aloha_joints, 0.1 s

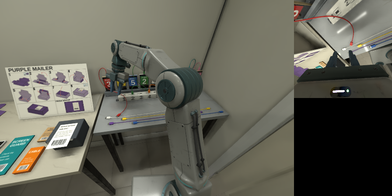R joints -14 23 23 69 9 89 57, 484 312 148, -17 26 -95, -39 -90 -18, 37. Torso joints 220. Head -2 38. Camera 10 147 464, 79 -3 -61, -3 -100 0
[-0.238, 0.403, 0.406, 1.204, 0.156, 1.552, 0.996, 0.34, 0.220, -0.033, 0.661]

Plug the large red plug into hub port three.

[-0.170, 0.438, 0.408, 1.232, 0.273, 1.603, 1.003, 0.34, 0.220, -0.033, 0.660]
